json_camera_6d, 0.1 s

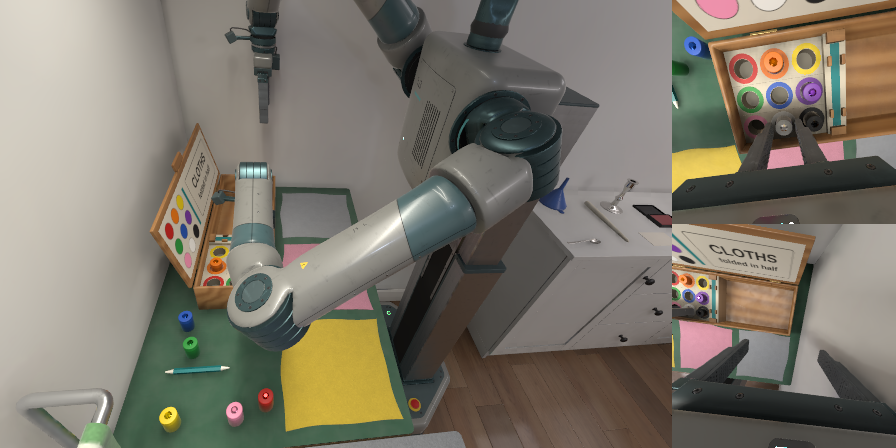R -219 -353 1017, -12 75 65, -13 -66 74, 128. L -210 94 892, -12 75 65, -13 -66 74, 40. Camera 1546, 12 -75 -65
{"right": {"position": [-0.219, -0.353, 1.017], "rotation": [-0.985, -0.004, -0.172, -0.126, -0.659, 0.741], "gripper": 0.128}, "left": {"position": [-0.210, 0.094, 0.892], "rotation": [-0.985, -0.004, -0.171, -0.127, -0.659, 0.742], "gripper": 0.040}}

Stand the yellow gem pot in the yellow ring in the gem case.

{"right": {"position": [-0.219, -0.353, 1.017], "rotation": [-0.985, -0.005, -0.172, -0.126, -0.659, 0.741], "gripper": 0.128}, "left": {"position": [-0.209, 0.070, 0.851], "rotation": [-0.985, -0.004, -0.172, -0.127, -0.659, 0.741], "gripper": 0.040}}
